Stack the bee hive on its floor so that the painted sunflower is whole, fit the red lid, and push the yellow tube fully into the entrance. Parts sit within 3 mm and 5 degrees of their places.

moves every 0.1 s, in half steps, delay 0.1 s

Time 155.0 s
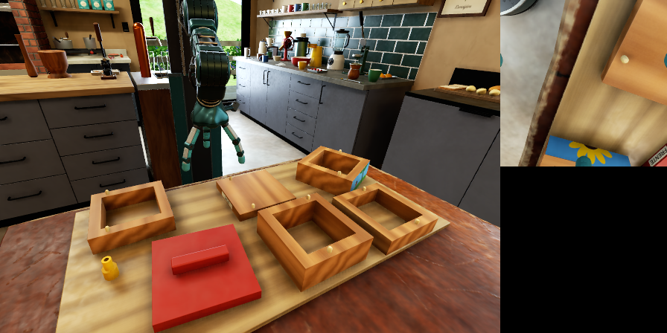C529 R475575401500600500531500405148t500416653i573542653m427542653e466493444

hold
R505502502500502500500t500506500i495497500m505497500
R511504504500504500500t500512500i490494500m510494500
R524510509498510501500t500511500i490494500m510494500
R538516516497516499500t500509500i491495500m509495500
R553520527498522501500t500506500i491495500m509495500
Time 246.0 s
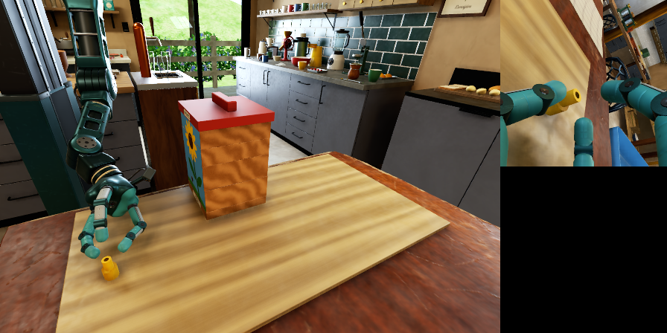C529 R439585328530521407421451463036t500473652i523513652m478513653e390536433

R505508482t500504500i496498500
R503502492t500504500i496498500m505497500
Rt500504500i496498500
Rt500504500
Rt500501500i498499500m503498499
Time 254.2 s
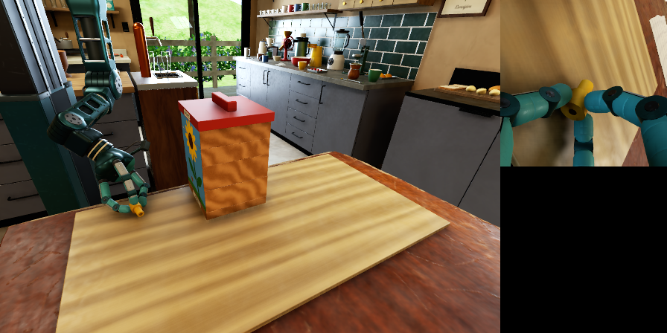C529 R433590367559550437455455423017t500479652i509505648m483510652e383541454

R523482512494446522500
R530488513491436524500t500510496i498499499m511493494
R537492514487432521500t500511496i496498498m513492493
R543494514484430514500t500512495i495497497m514491492
R537494514484428503500m514491492
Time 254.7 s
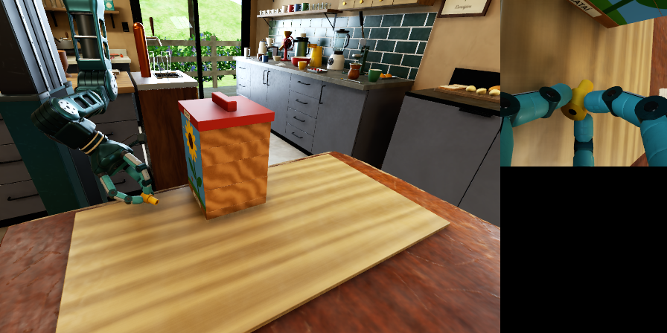C529 R440586371574559467507445417017t500479652i508505648m483510652e386539440

R527492512484430494500m514491492
R513492510481436482500
R503490512480442474500
R512490517480450470500m514490492
R525492522480460470500m514490492
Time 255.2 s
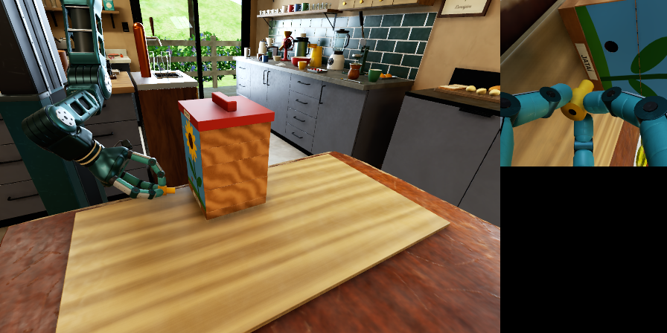C529 R447584376587549508545429446016t500479652i508504647m484509652e390534425

R529496522487476480500m514490492
R526498515496490491500m514490492
R517498508m514490492
R508500503m514490492
Rm514490492
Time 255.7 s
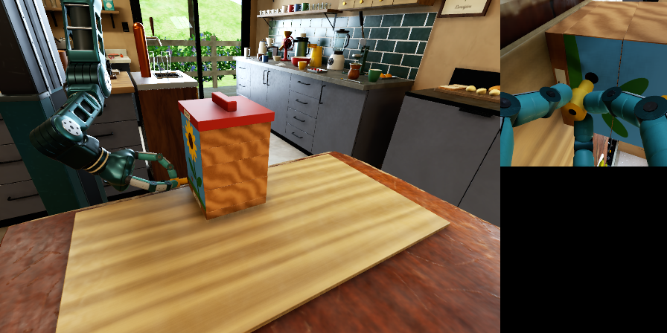C529 R453583381591536523542417462016t500479652i508504647m484509652e392533423

Rm513490492
Rm513490492
Rm513490492
R501500502m513490492
R505500502497500499500m513489492
R511498504m513489492
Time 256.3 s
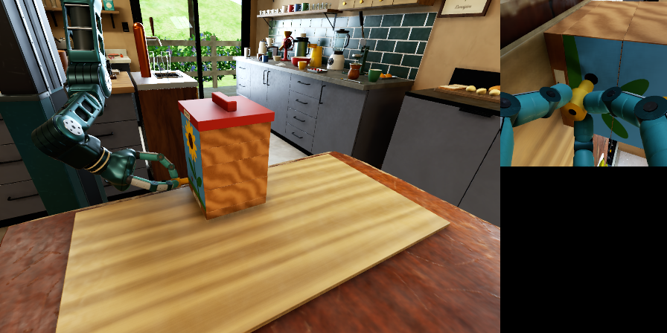C529 R454583381591536522542418462016t500479652i508504647m484509651e392533423

R511498504500498500500m513489492
R509500505m513489492
R509500505m513489492
R509500505m513489492
R511500506m513489492
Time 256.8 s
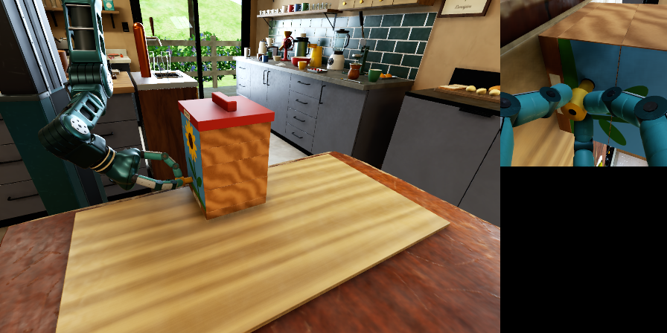C529 R456583382590536523542417463016t500479652i508504647m484509651e393533424

R511500506m513489492
R514500507t500511495i498498498m511490493
R517500508t499512494i496497497m513489492
R519500509i496497498m512489493
R520500511i496497498m512488492
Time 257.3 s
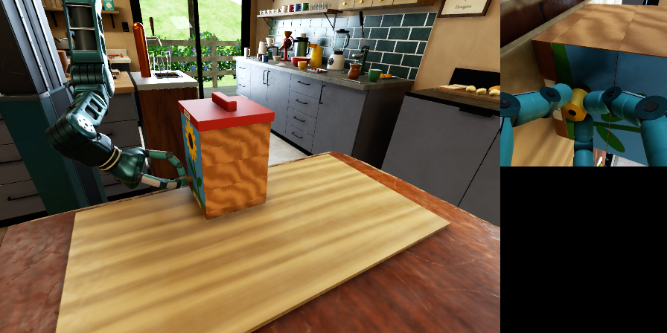C529 R459583383590536523542417463016t500479652i508504647m484509651e394533425

R519500509i496497498m512488492
R515500509i497497498m512488492
Rm512488493
R508500503m512488493
Rm512488493
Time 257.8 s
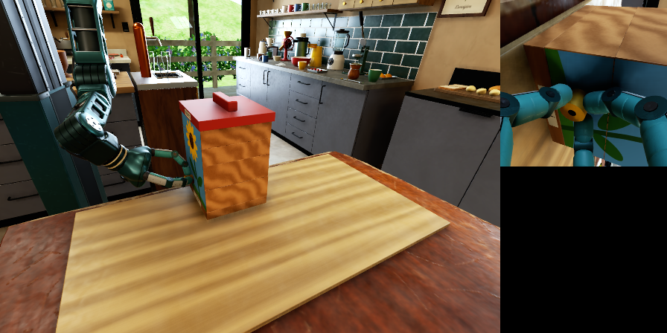C529 R461583385590536523542417463016t500479651i508504647m484509651e395534426

Rm512488492
Rt500509497i498498499m509491495
R505500502t500503499i499499500m503497499
R503500501t500499500i501500500m499500500
R500502500t500499500i501501500
R499502498t500498500i502501500m499501500
R497500497t500498500i503502501m498501500
R492500497t500494500i508505502m495503500
